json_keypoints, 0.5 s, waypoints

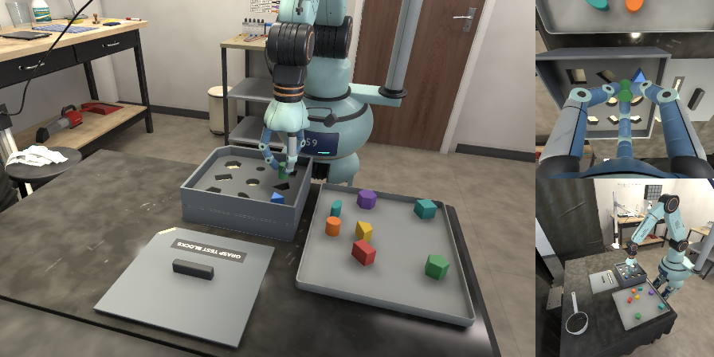R 418 -11 908, 1 0 -100, 87 -49 1, 17, tips 0 -16 146, 14 8 146, -15 9 146. Base. Camera 1091 143 1280, -83 -23 -51, -29 96 3
{"arm": {"points": [416.0, -11.8, 1027.5, 401.7, -2.4, 907.4, 433.7, -20.2, 907.7], "thumb": [0.0, -15.6, 146.2], "index": [14.0, 8.3, 146.1], "middle": [-14.6, 8.6, 146.0]}, "base": [0.0, 0.0, 0.000]}

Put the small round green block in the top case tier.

{"arm": {"points": [329.2, -84.7, 1014.8, 321.2, -79.0, 894.7, 340.5, -89.4, 895.0], "thumb": [0.0, -5.8, 142.3], "index": [2.0, 1.9, 140.1], "middle": [-3.5, 2.1, 139.9]}, "base": [-0.2, 0.1, 0.000]}
